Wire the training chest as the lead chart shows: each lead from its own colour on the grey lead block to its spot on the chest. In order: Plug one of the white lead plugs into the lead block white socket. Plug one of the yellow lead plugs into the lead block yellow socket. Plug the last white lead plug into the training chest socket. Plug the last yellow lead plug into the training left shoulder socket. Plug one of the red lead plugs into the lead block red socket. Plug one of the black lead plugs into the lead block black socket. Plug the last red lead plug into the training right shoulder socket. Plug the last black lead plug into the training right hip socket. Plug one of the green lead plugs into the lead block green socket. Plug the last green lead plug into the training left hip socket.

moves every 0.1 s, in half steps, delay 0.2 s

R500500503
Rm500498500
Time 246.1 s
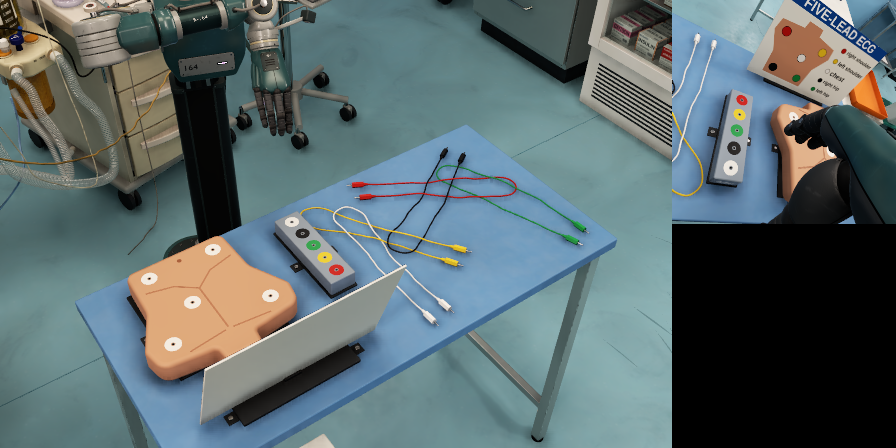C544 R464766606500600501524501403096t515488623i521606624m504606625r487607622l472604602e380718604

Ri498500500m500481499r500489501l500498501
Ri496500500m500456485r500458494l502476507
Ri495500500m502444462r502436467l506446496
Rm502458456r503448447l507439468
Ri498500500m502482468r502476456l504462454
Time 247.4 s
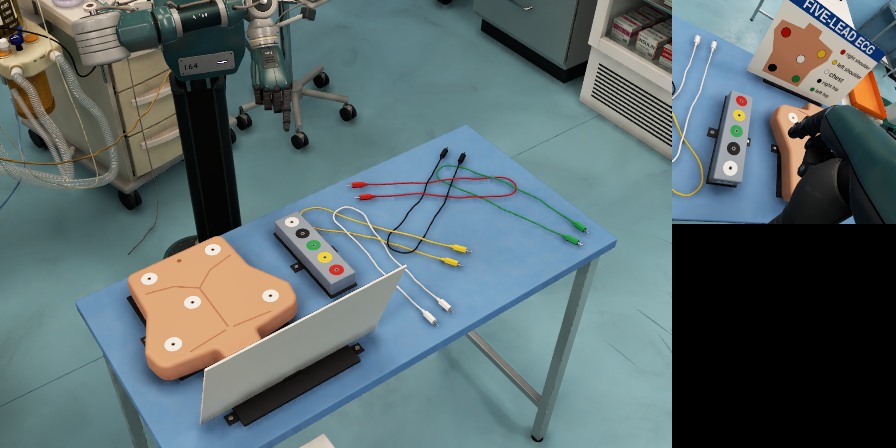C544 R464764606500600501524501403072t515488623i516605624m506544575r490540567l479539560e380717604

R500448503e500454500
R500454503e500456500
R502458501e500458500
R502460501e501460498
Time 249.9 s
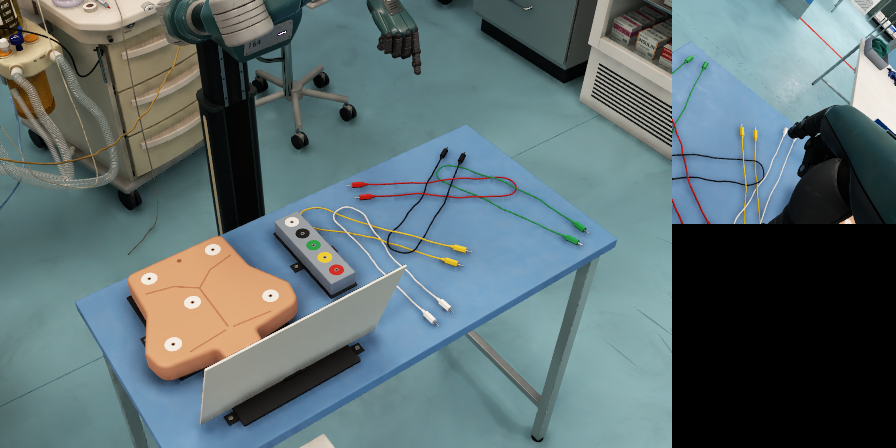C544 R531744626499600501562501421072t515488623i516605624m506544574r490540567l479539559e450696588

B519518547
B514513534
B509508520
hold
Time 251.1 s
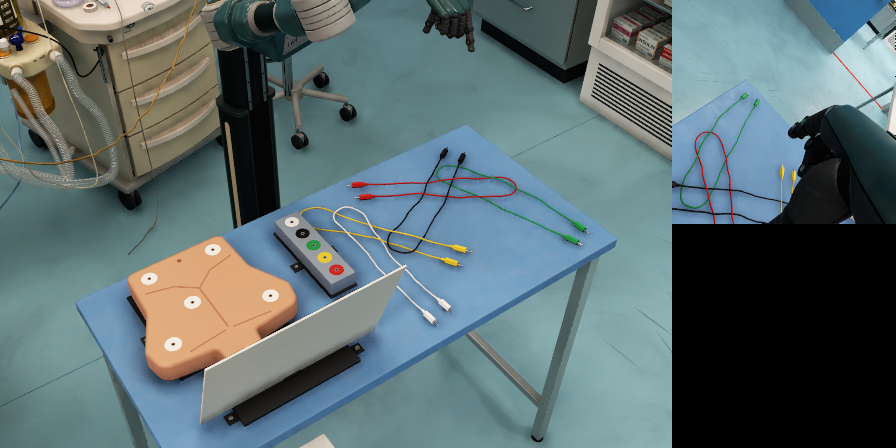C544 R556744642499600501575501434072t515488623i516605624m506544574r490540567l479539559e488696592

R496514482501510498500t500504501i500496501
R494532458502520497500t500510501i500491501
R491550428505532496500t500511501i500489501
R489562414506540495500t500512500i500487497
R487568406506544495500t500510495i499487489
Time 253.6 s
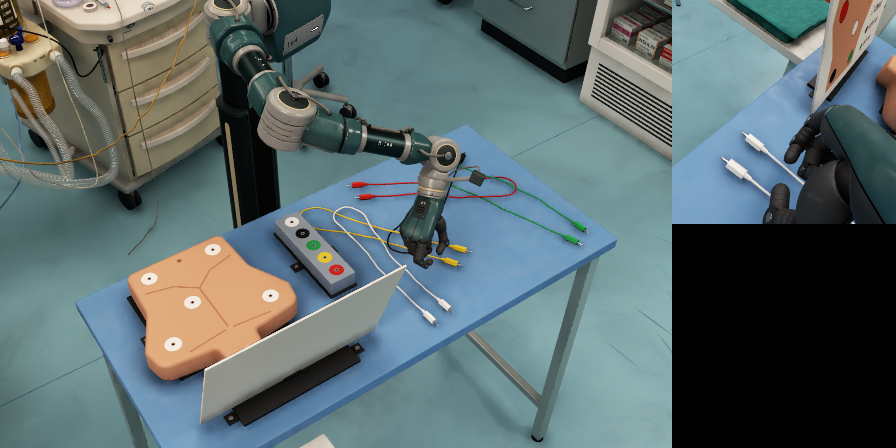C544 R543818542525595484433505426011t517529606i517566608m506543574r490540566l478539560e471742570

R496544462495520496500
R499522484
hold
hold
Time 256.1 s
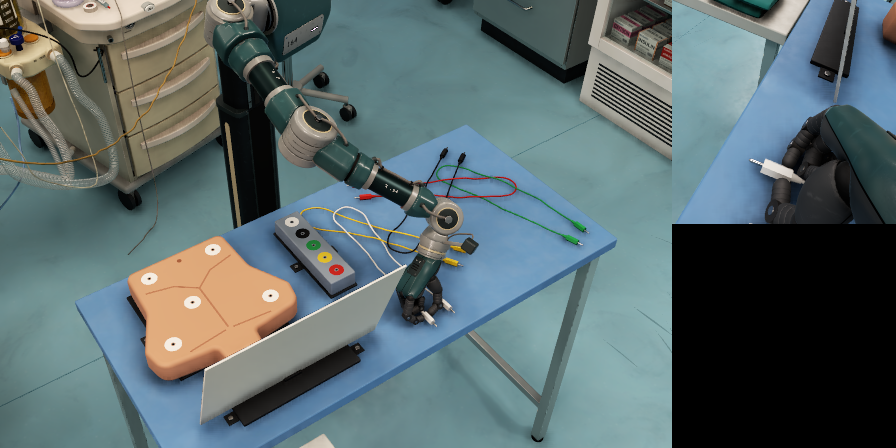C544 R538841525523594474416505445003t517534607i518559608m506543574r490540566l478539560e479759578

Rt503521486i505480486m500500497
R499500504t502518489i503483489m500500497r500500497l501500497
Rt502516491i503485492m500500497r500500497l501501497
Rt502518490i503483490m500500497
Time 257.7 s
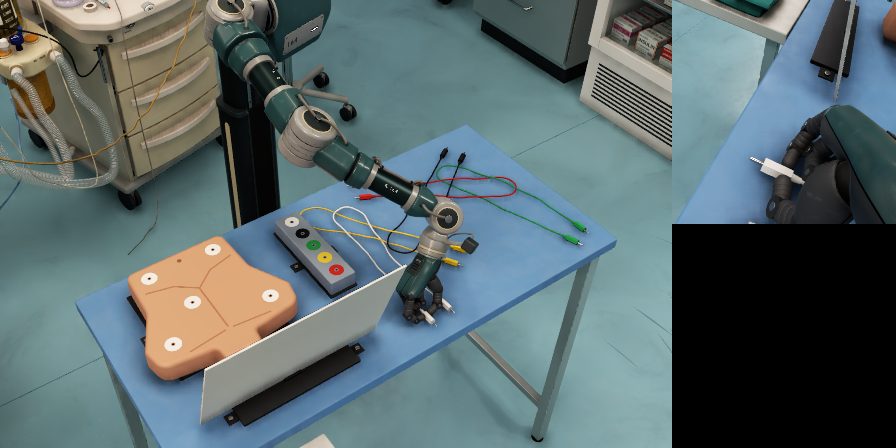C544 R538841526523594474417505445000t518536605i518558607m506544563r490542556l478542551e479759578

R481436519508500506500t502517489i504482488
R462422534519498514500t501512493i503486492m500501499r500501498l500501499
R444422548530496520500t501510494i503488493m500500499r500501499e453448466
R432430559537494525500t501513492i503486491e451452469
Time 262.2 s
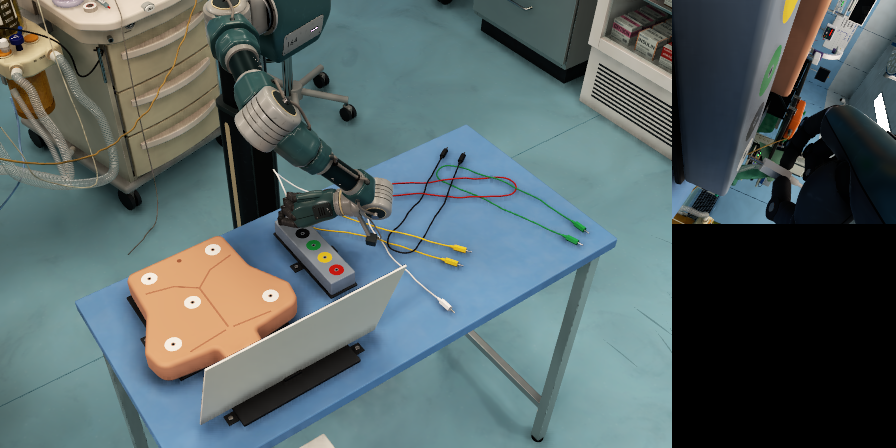C544 R465818590439532572424500435001t518535606i520557607m506545562r490544555l477543551e461738566

R499498502
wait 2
R498502503499500502500
R498504503
R498506503
R499506502
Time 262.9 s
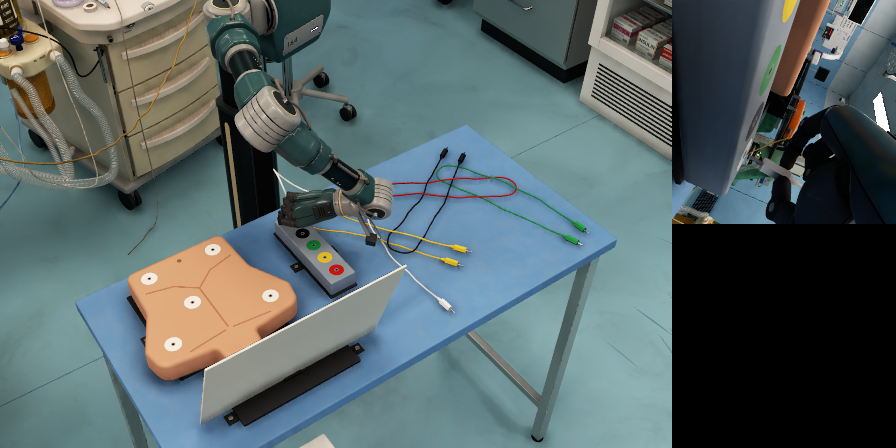C544 R465819590438532572424500435001t518535606i520557607m506545562r490544555l477543551e461738566

R500506503
hold
R502500501
hold
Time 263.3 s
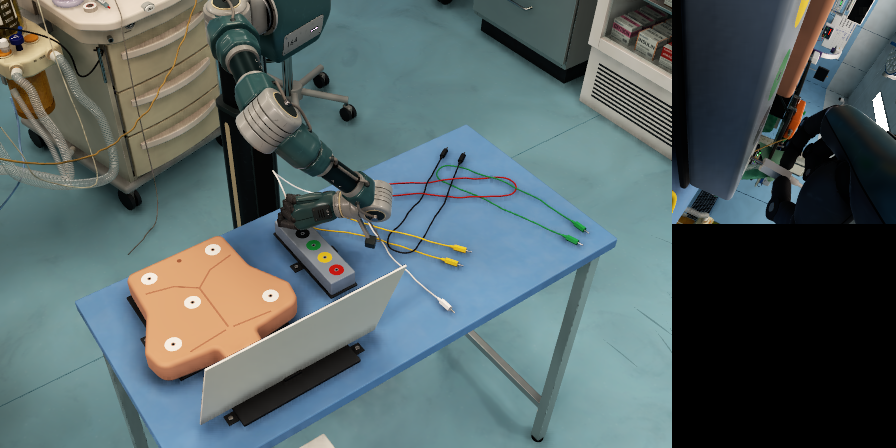C544 R465820590438532572424500435001t518535606i520557607m506545562r490544555l477543551e462739566

R503500500
R503502500
R504502498t502509496i501490494r500500501l501499500
hold
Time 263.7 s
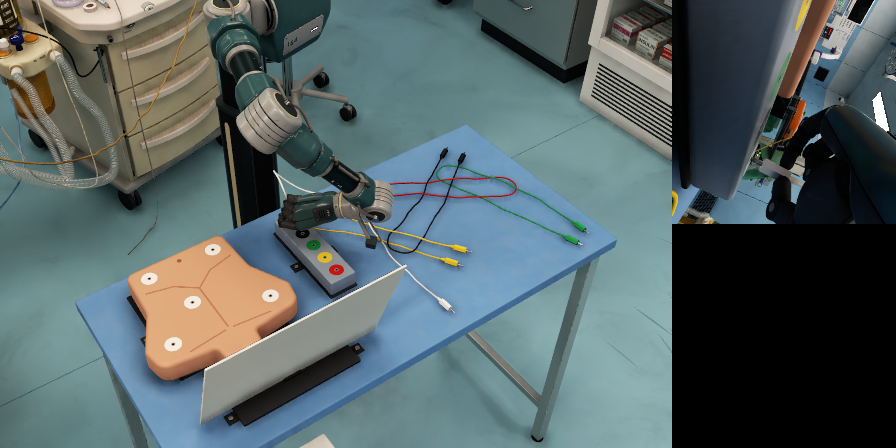C544 R465820590438532572424500435001t518535606i520558608m506545562r490544555l477543551e462740566

R504500498t503511494i501488492
Rt503514492i502486490
R503500500t503517490i501484488
R502500501500500500500t503519488i501482486
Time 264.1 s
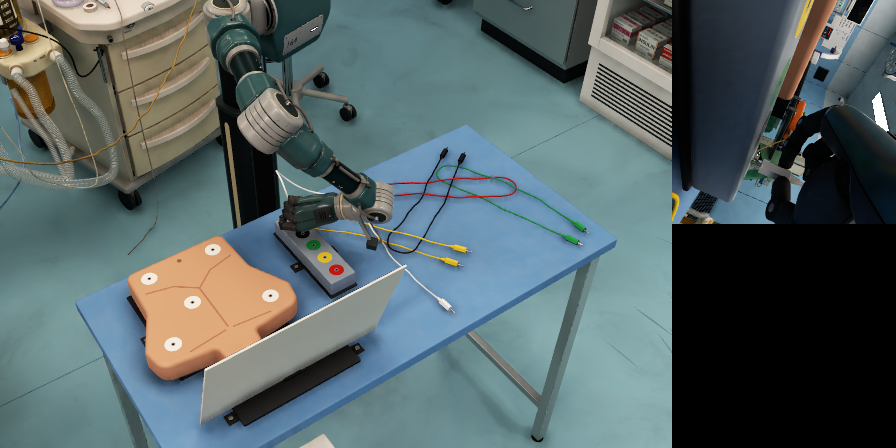C544 R465820589438532572424499435001t519535607i522558608m506545562r490544556l478542551e462740566

Rt504521486i503481486
Rt504522485i504481485
hold
hold
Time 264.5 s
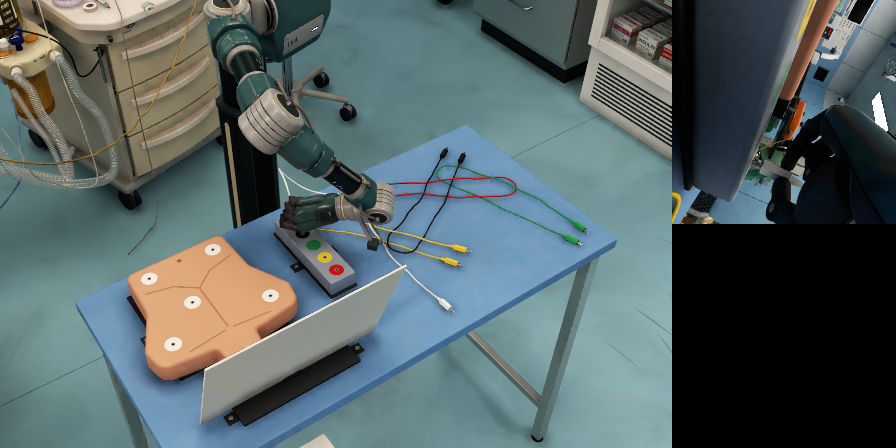C544 R466820589438532572424500435001t518535607i519557607m506545562r490544556l478542551e463740566

hold
hold
hold
R499504502
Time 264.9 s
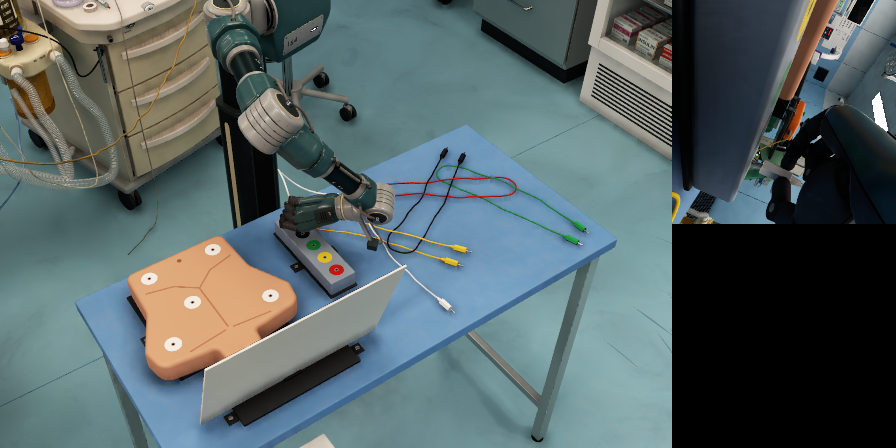C544 R466820589438532572424500435001t518535607i519557607m506545562r490544556l478542551e462740566

R496510502
R496514502
R496516502
R497514500
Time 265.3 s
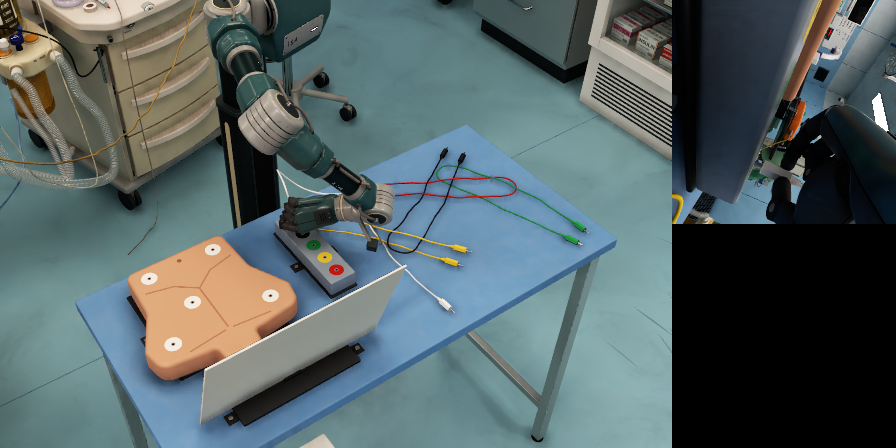C544 R465822589438532572424500435001t518535607i519557607m506545562r490544556l478542551e463741566

R499514502
R498512503
R495508504
R495506504
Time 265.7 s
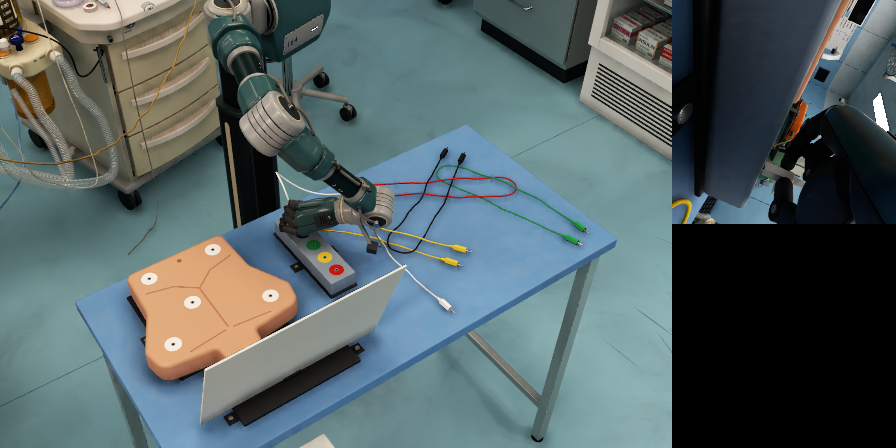C544 R465823589438532572424500435001t516535606i519557607m506545562r490544556l478542551e463742567

R494508501
R497508500
R500510500
R502512501
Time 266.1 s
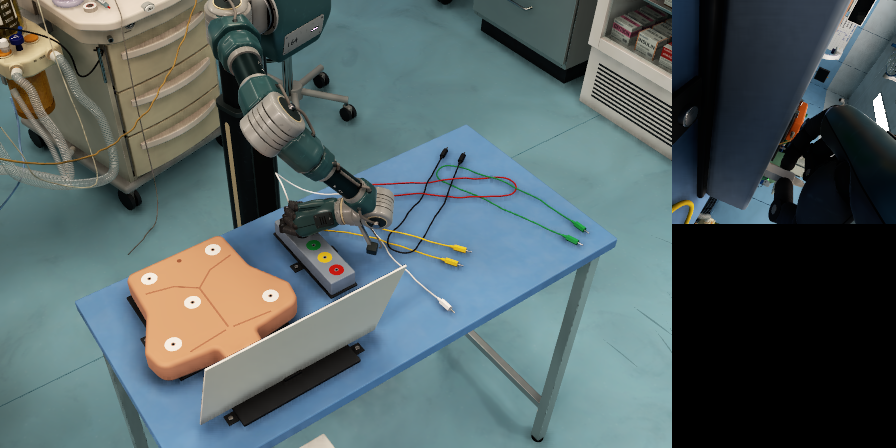C544 R465824589438532572424500435001t516535606i519557607m506545562r490544556l478542551e463743567

R502510504
R501510506t505522485i504480486
R497510508
hold
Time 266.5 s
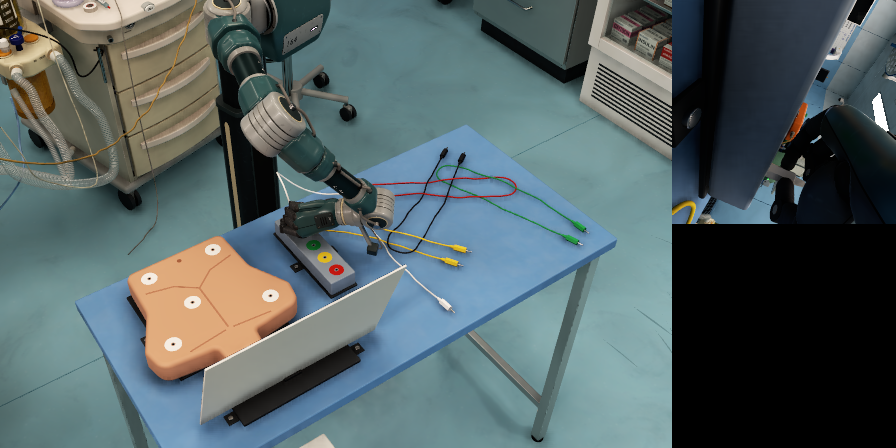C544 R466824589438532572424499435001t515535606i519557607m506545562r490544556l478542551e464743567

R496510505
R495508504
R493504502
R492500504
hold
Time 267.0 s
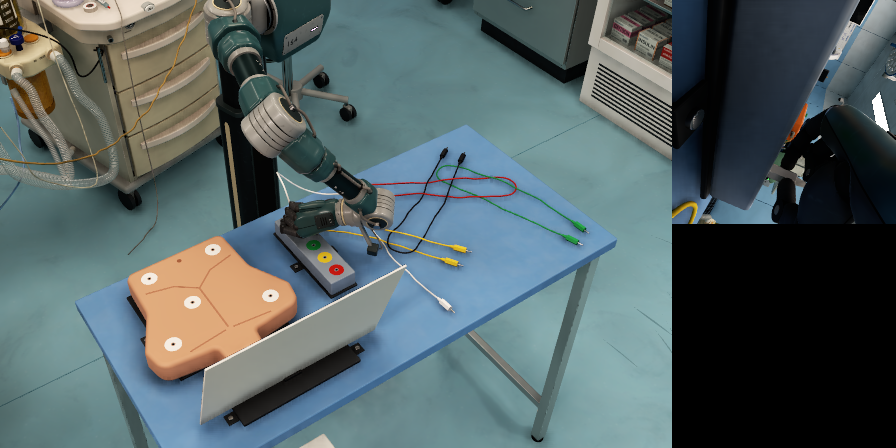C544 R466824589438532572424499435000t514536606i519557607m506545562r490544556l478542551e464743567

hold
R495500504t505518489i503484489
R495498504t502507496i501493496
Rt500499500i500501500
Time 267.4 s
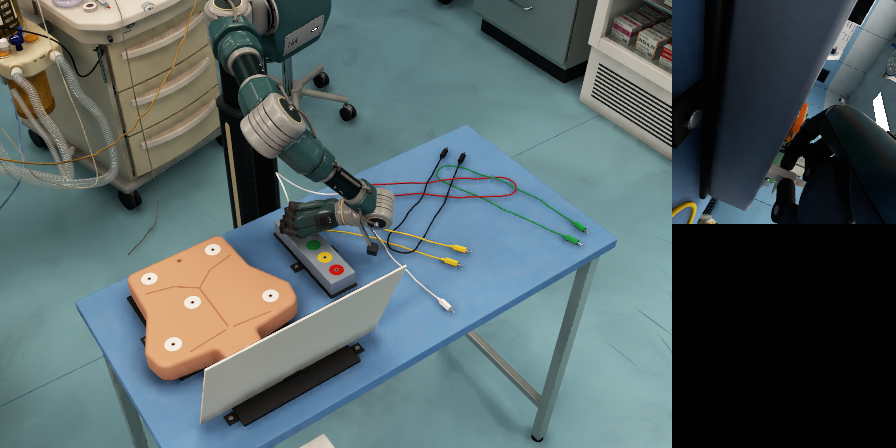C544 R465824589438532572424500435000t514535606i519557607m506545562r490544556l478542551e463743567

R495496504t500499500
Rt500498500i500502500
R495498504t500497500i500503500
R499498502t499495500i499506500m500500501r500499501l500500501
R501496498t501493501i499506500m500499506r500498503l500499504
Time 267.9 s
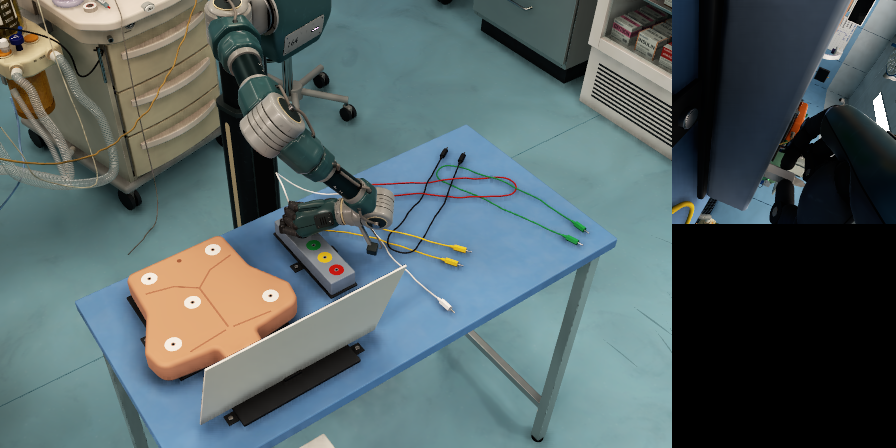C544 R465824589438532572424500435003t514534606i519558607m506545562r490544556l478542551e463743567

R506490495t503494501m500498507r500496505l501497504
R512482491t503498500m500498508r500498506l500499504
R514460491498498499500t502501500m500500506r500499504l500500502
R516436492497494498500t501502500m500501505r500499503l501500502e504450498
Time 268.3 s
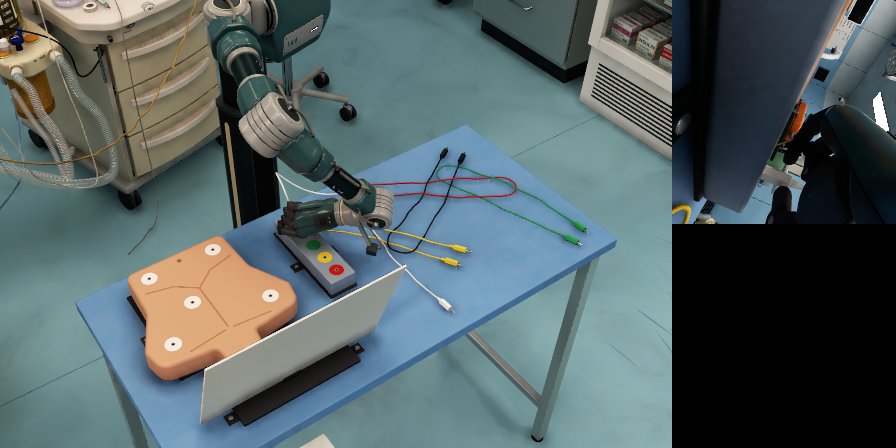C544 R465823588438532572424500435012t515527607i518564607m506544567r490541559l478540554e463742567

R526412489493486492500r500500502l501500502e510420503
R540400487488476489500r500500502e519402511
R554404488486466482500l500500502e526406519
R562420486482460477500r500500502e523420522
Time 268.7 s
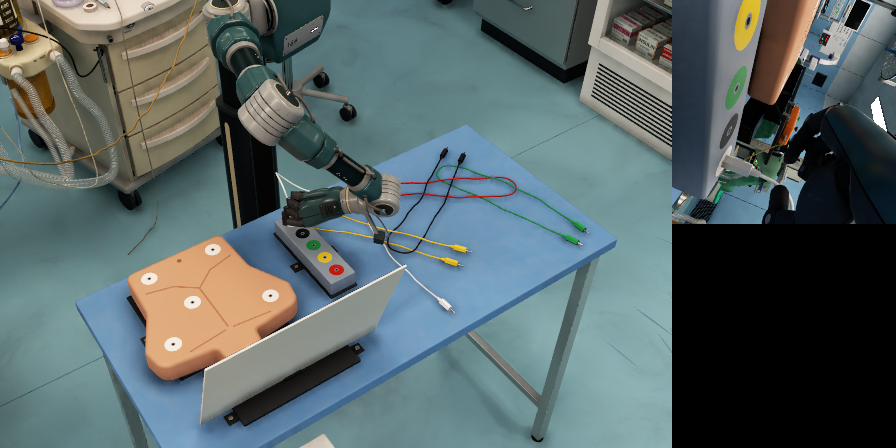C544 R469812585436535568427500432012t517528607i518565607m506544574r490539564l479539557e463732566

R567438487481460471500e515432521
R568452488484460468500l500500501
R571464488486462465500
R574474487486464462500
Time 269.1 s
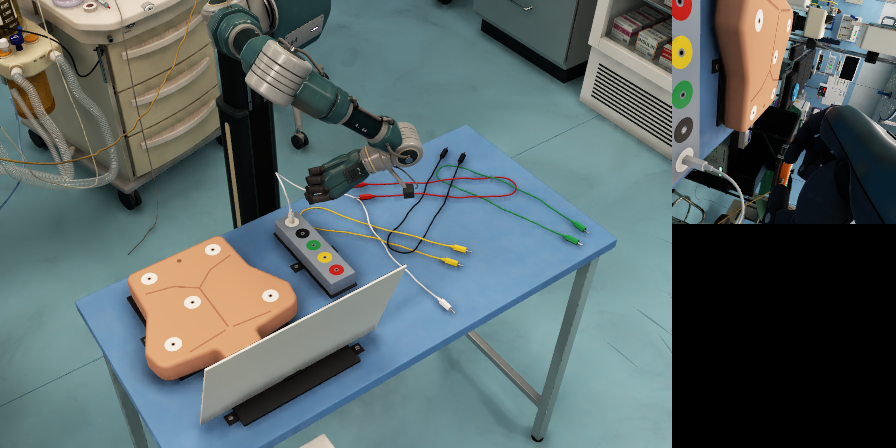C544 R481795580428553545447501415011t517528607i518565607m506544574r490540566l478539559e468714571

R577482487488468459500
R580490489489472457500
R584500487490478453500e495484504
R587508487491484448500e494492501
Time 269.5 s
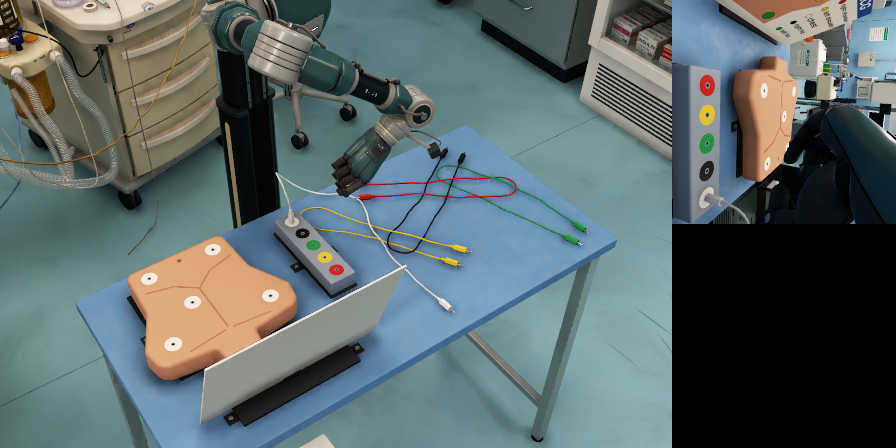C544 R497790576437575521471503404011t518528607i518565607m506544574r490540566l478539559e468706573

R590516487492490447500
R590526487495498446500e493532485
R588538485495506446500e497552480
R586548484492514447500e509560484
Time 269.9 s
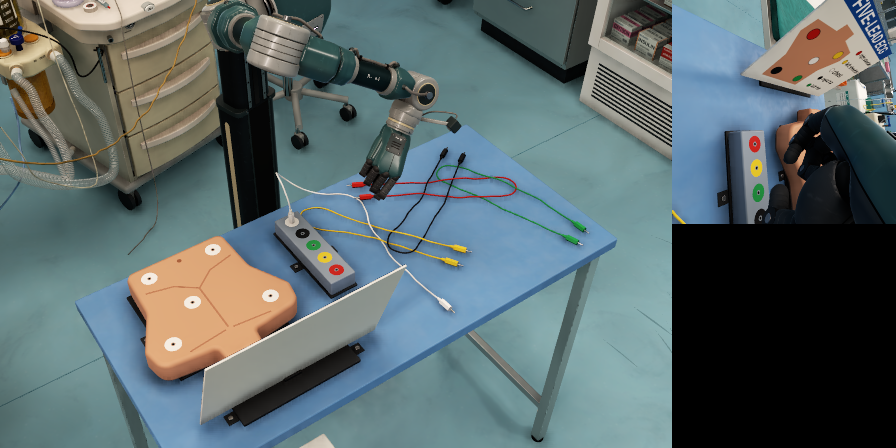C544 R516792572464593509485503401011t518528607i518565607m506544574r490540566l478539559e468704574

R583558489491520448500e522554494
R579566491490526453500
R573578492489530457500e538580503
R565590493489532462500e536602505
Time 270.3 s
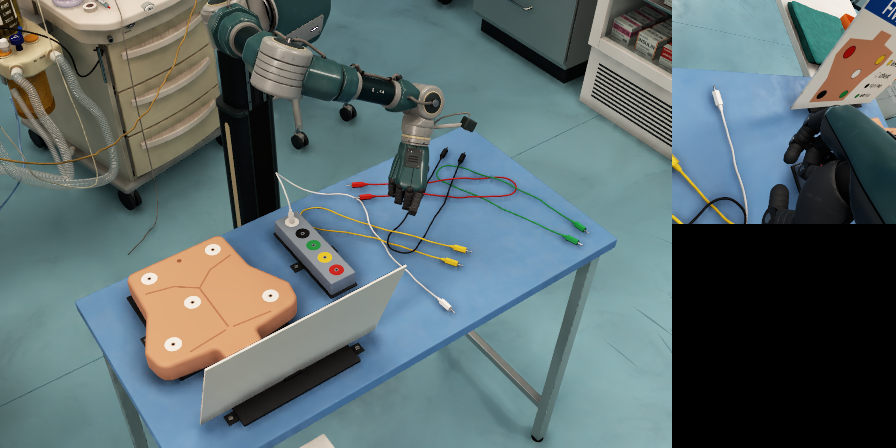C544 R535802568500600505479505402011t518528607i518565607m506544574r490540566l478539559e470715571

R554602495489530467500
R540604497489526474500e531608518
R523588499492518484500
R506566502
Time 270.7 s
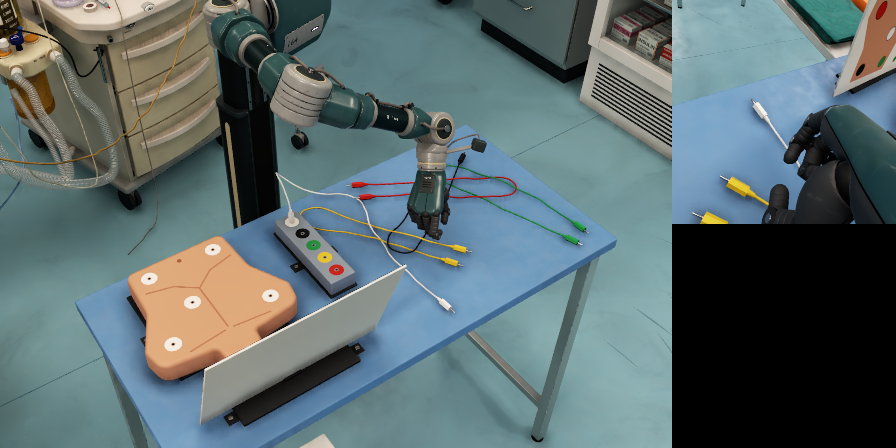C544 R550819566526596494461505408011t518528607i518565607m506544574r490540566l478539559e478732573

R500534503
Re494520501
hold
R497500500
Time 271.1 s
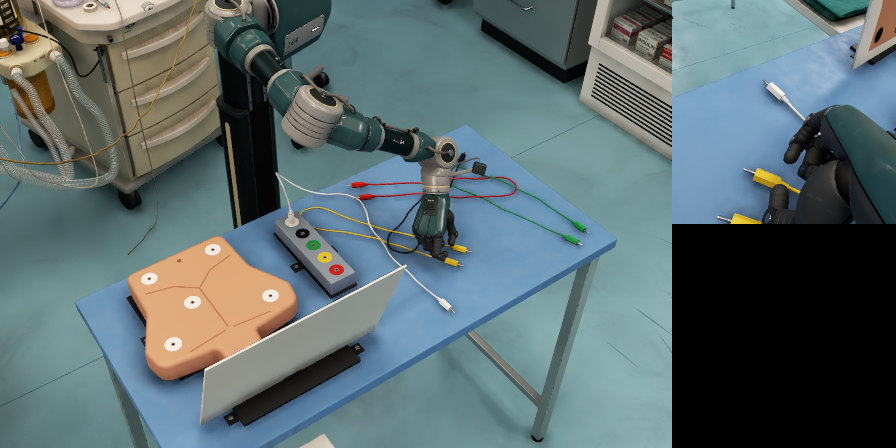C544 R554833565532594489454505411011t518528607i518565607m506544574r490540566l478539559e481745576

R498504499
R499518494
R500532487500498497500
R500536490
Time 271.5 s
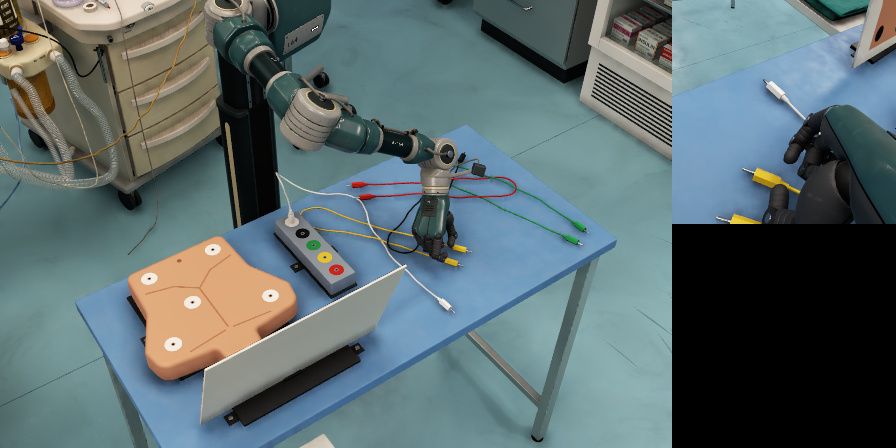C544 R553833565532594489454505411011t518528607i518565607m506544574r490540566l478539559e481746576

R498530496
R499524504e502528507
R500518503e496528505
Ri499501501
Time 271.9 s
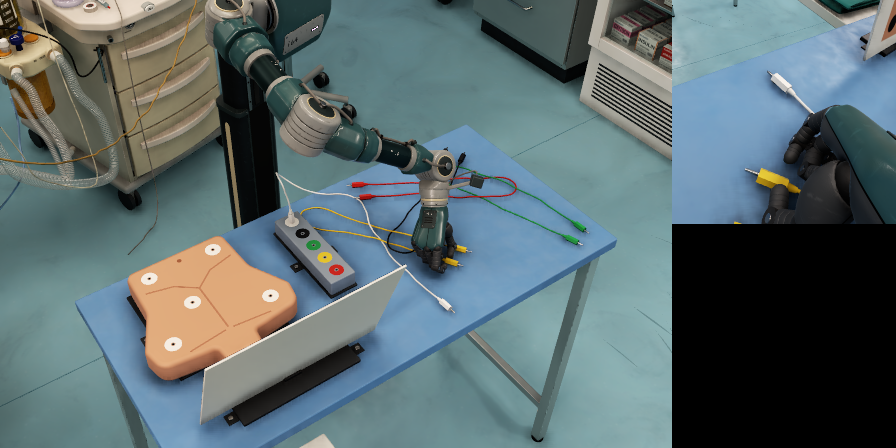C544 R553840563533594489455506411011t518528607i518565607m506544574r490540566l478539559e481751576

hold
hold
Ri499502503
Rt500505500i500497502
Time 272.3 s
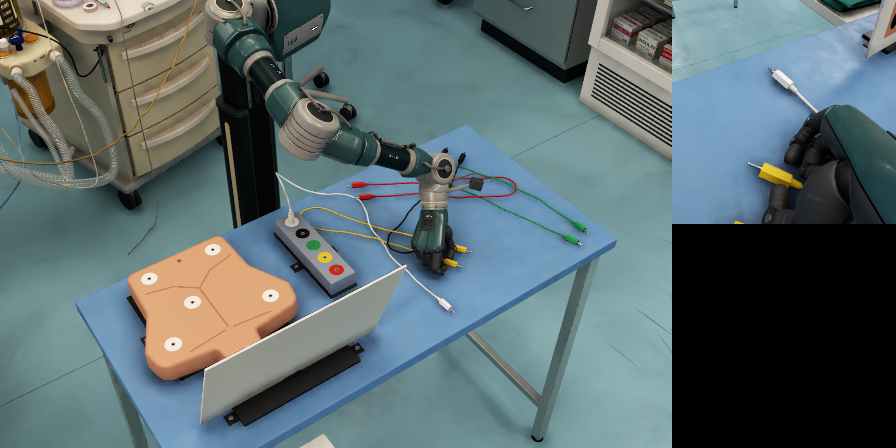C544 R554841563533594488455505411011t518528606i518564606m506544574r490540566l478539559e480754577

R498506506
R498504506i500497502
R500502507t500503500i500497501
Ri500496501
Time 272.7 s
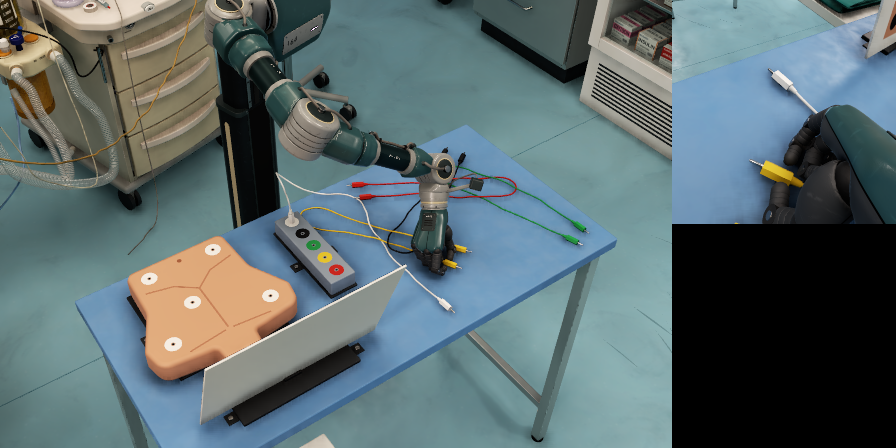C544 R553841562533594488455505411007t518531607i518562607m506544574r490540566l478539559e480754577

Rt500502500i500496501
Rt500501498i500498499
R501502506t501511493i502490494m500500498r500500498l501500498
Rt503519488i504483489m500500497r500500497
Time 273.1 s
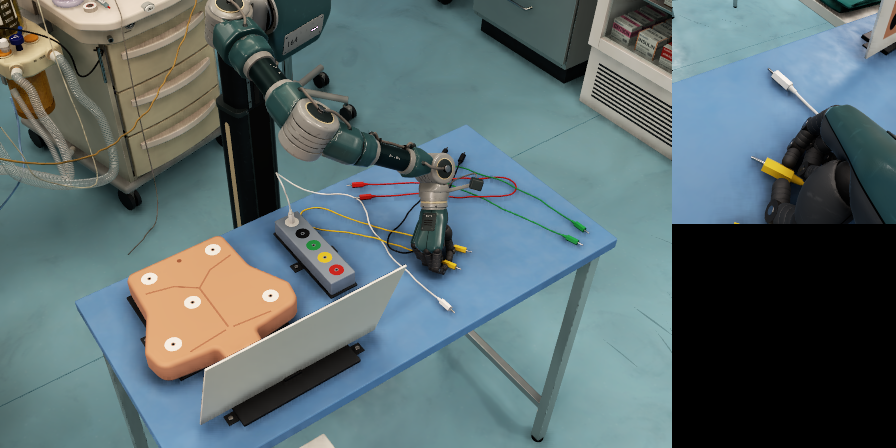C544 R553841563533594488455505411003t518534607i518559607m506544574r490540566l478539559e480753577

Rt503521487i504482488m500500497l501500497
R499500504t503519490i504482490m500500497r500500497
Rt503520488i504482489m500500497r500500497l500500498
Rt502521487i504481488m500500497r500500497l500500498
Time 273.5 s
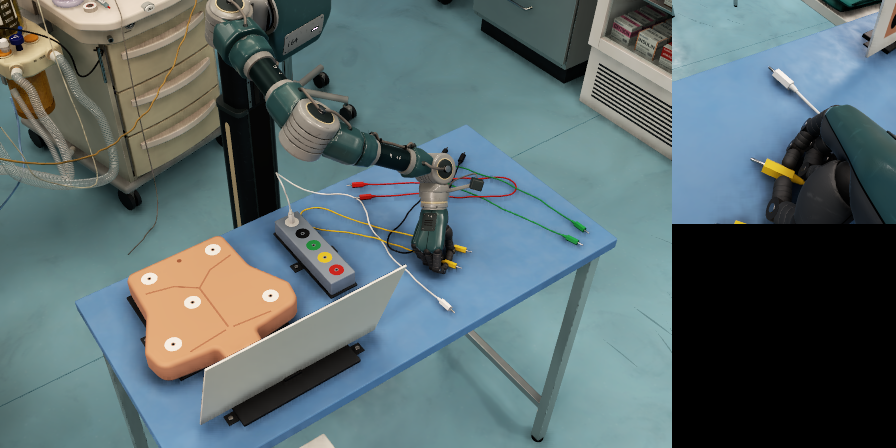C544 R554842563533594489455505411000t518535605i519558606m507544571r490540564l479540557e480754577

R500504503m500500497r500500497l500500498
Ri504480487m500500497r500500497l500501498
hold
Rt503521486m500500497r500501498l500501498
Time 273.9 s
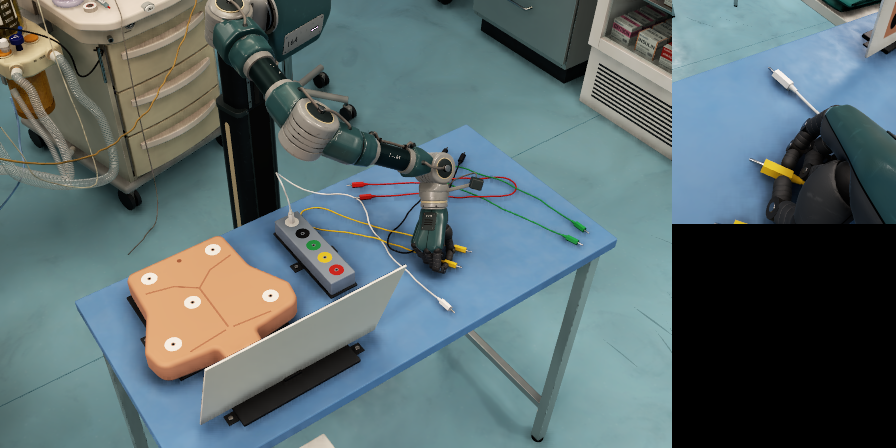C544 R554841563533594489455505411000t518536605i519558606m507544568r490540560l479540555e480753577

hold
hold
Rm500501498r500501499l500501499
hold
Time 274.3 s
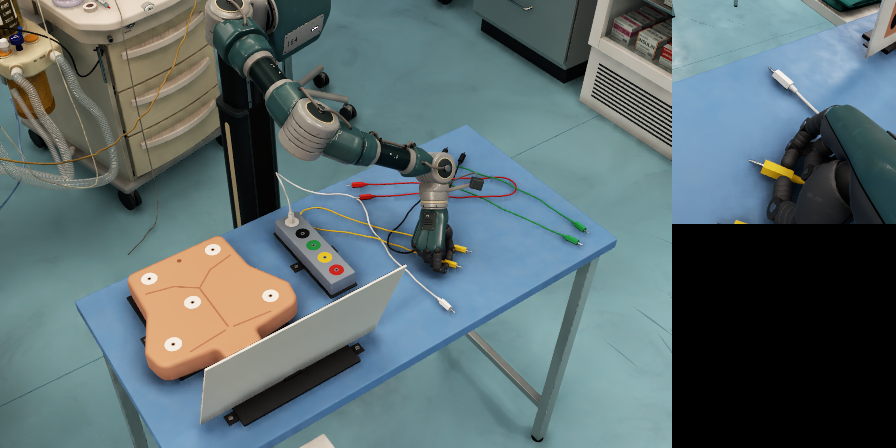C544 R554841563533594489455505411000t518536606i519558607m507544564r490540558l478541552e480753577

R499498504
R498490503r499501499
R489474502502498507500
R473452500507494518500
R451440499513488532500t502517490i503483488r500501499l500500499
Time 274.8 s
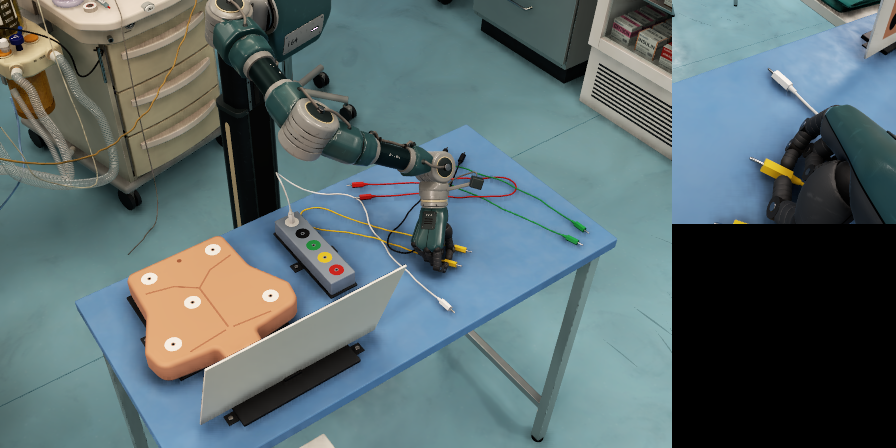C544 R553840563533594489455505411000t518536606i519558608m507545562r490541557l478542551e479753576

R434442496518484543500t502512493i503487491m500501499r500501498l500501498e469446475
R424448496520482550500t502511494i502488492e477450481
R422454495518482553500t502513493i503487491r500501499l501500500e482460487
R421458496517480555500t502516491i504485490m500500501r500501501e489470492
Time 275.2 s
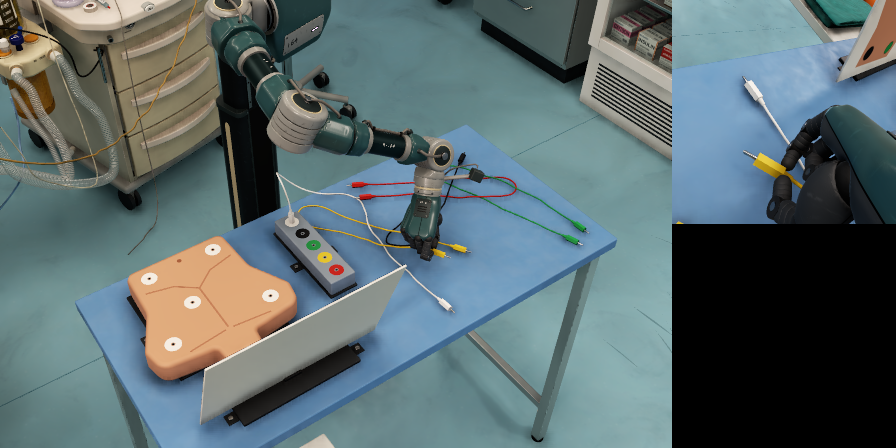C544 R542829563510599501462505408000t518536606i518557607m507545562r490542555l478542550e474745572

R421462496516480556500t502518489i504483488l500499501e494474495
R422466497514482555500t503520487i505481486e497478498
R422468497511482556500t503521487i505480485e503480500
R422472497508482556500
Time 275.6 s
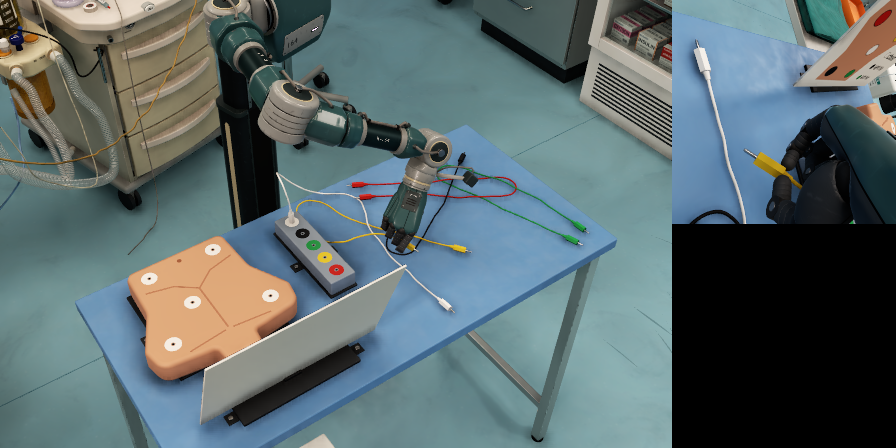C544 R524821562472595512473504404000t518536606i518557607m507546562r490543556l478542550e471737569

R422474497508482556500
R422478497506482556500
R422478497503482557500
R422482497501480556500t502517490i504483488r500500499
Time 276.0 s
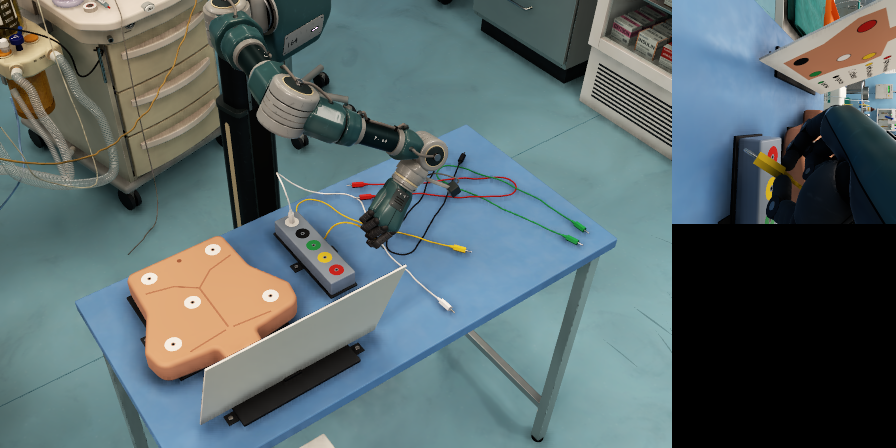C544 R507814561436576513484503401000t518536606i518557608m507546563r490543556l478542551e471733569

R421486499501480556500t502516490
R433496500499484549500t502515491i504484488e525488513
R452506502498490536500t501511494i503488492m500500499l500501499e533490517
R473508503497494520500t501509495i502489493
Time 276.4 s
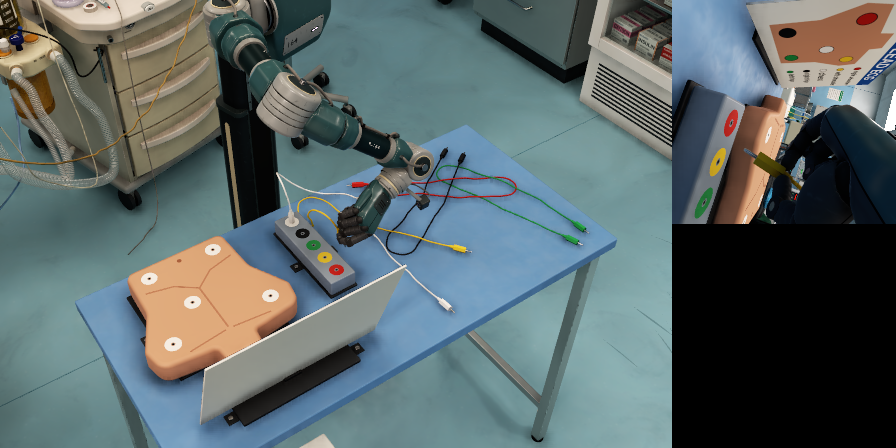C544 R489810560411546503497501400000t518536606i518557608m507546563r490543555l478542551e471733570

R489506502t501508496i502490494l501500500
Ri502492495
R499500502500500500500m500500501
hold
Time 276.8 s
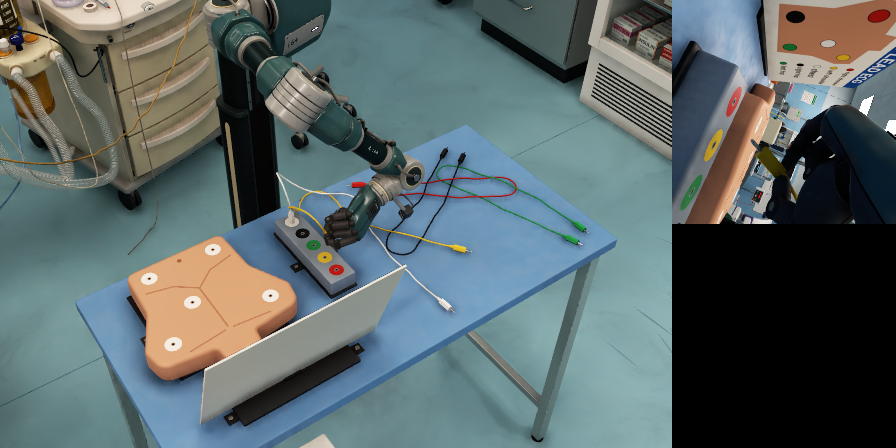C544 R484811559406534499501500400000t519536606i519556606m507546562r490543555l478542550e475732572

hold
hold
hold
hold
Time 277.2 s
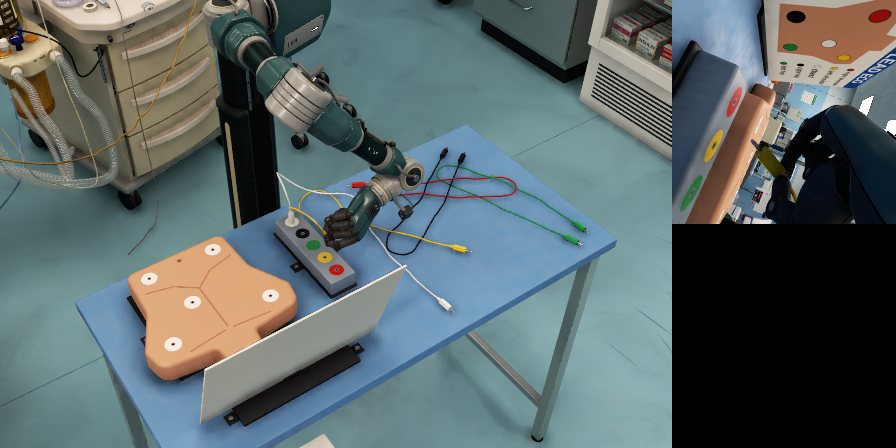C544 R484811559406534499501500400000t519536606i519556606m507546563r490543555l478542550e475732572

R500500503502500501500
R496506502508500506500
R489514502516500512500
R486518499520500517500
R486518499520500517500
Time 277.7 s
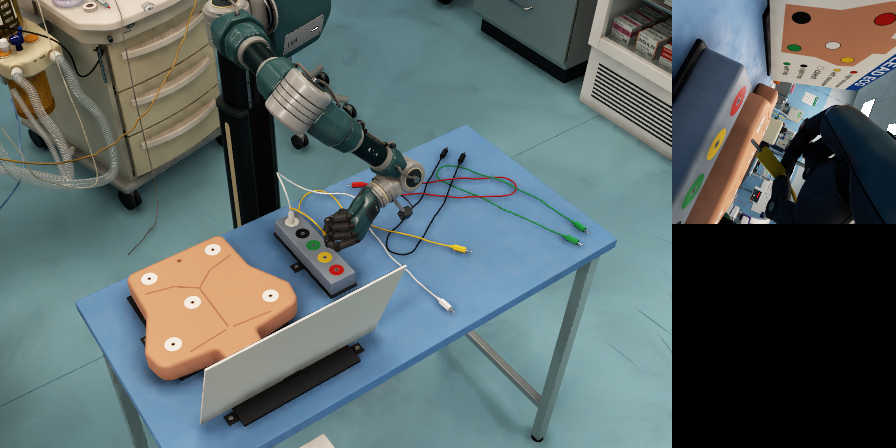C544 R484812559405531500501504400000t519536606i519556606m507546563r490543555l478542550e475733572

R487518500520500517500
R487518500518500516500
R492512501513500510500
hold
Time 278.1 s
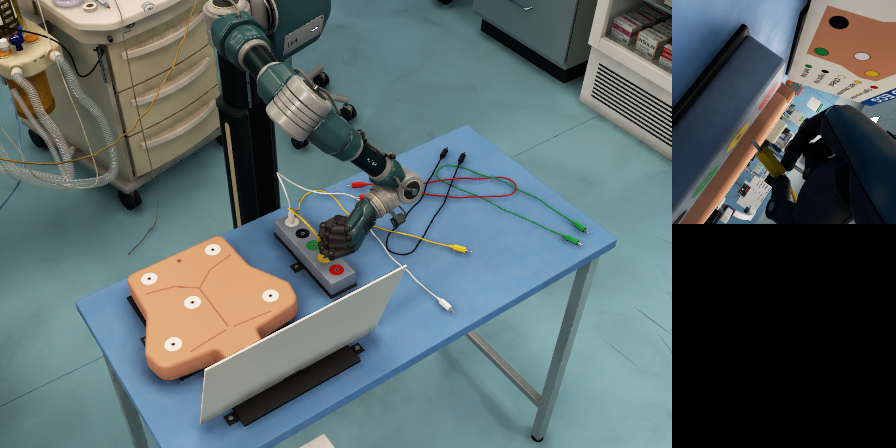C544 R481816559402519504500519402000t519536606i520556606m507546563r490543555l478542550e476736572

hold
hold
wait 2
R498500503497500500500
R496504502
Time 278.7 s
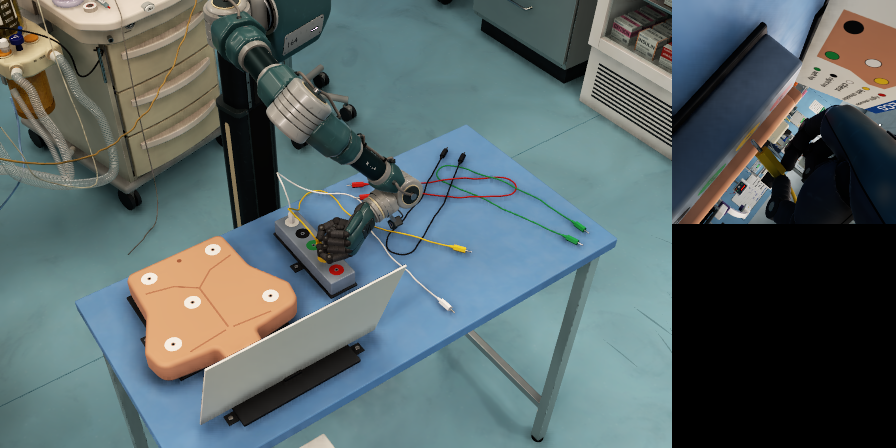C544 R480817559401516505499523403000t519536606i520556606m507546563r490543555l478542550e476738572

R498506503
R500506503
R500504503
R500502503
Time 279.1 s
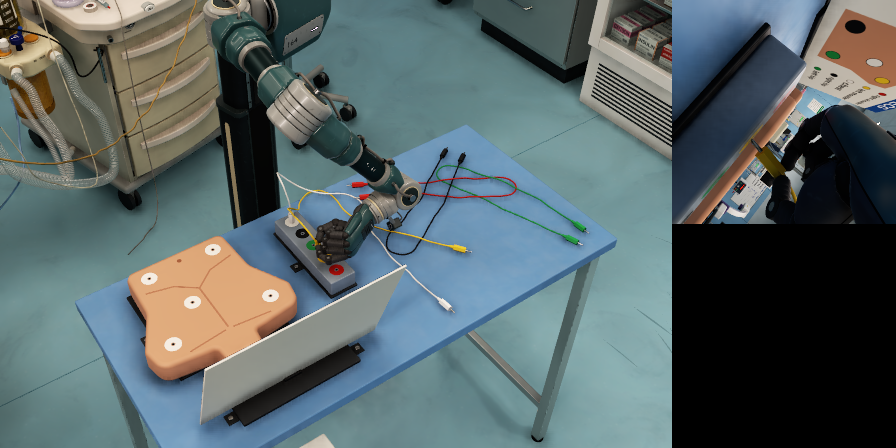C544 R480818559401516505499522402000t519536606i520556606m507546563r490543555l478542550e476739572

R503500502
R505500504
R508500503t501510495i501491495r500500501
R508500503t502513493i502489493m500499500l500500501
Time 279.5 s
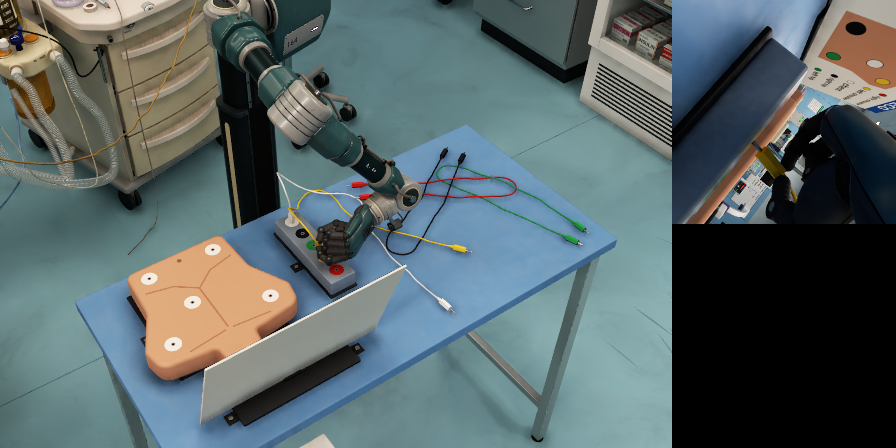C544 R480818559401516505499522402000t518536606i519556606m507546563r490543555l478542550e476739572

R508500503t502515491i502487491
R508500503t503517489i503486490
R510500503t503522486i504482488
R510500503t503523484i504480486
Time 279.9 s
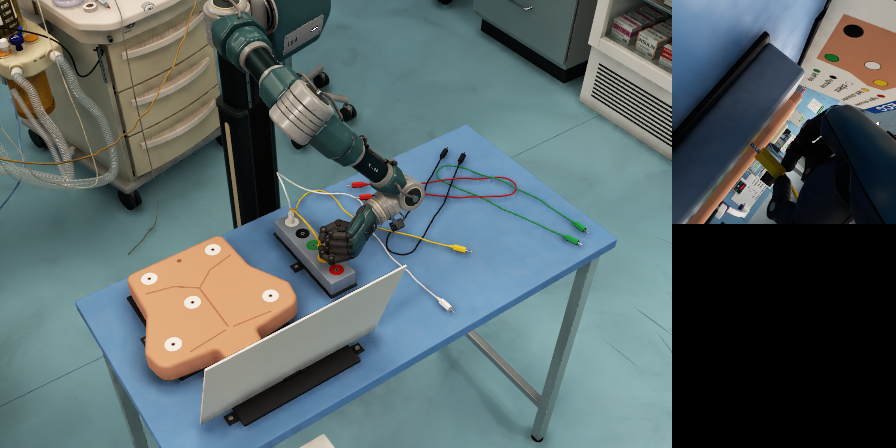C544 R481818559401516505499522402000t518536606i519556606m507545563r490543556l478542551e477740573

R509500504
R509500504t504524483i505479485e514498508
Re512500507
hold
